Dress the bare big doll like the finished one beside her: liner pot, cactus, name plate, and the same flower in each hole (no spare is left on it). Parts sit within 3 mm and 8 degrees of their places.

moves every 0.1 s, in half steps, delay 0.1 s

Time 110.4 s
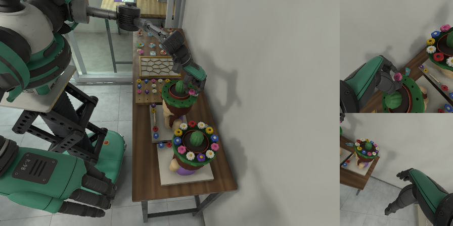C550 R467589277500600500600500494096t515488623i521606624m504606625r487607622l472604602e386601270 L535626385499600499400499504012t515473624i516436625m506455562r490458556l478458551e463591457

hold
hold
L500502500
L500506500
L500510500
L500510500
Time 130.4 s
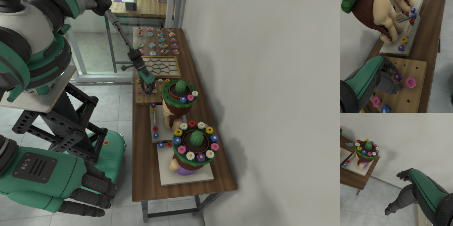C550 R467589277500600500600500494096t515488623i521606624m504606625r487607622l472604602e386601270 L483690448500600499420500559021t515479624i515428626m506457574r490459566l478461559e414602518

L501500502
Lt500499500i500502500
L500500500500502500500t500495500i500506500
L500500500500504500500
L500498500500506500500t500496500i500506500
L502498499500506500500t500496500i500505500
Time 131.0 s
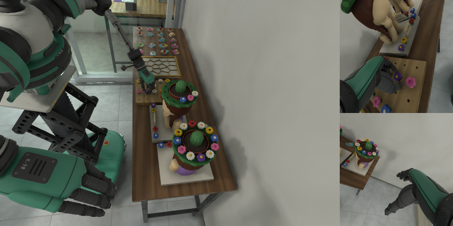C550 R467589277500600500600500494096t515488623i521606624m504606625r487607622l472604602e386601270 L483690448499600499420500560015t515475624i515432626m506457574r490459566l478461559e414602518

L500500500500506500500t500496500
L500500500t500499500i500504499
L500486500500504500500t500494498i501509497m500500499r500500499l500500499
L500468500t501489497i502514496m500500497r500500497l501500497
L500448500t501486496i502514496
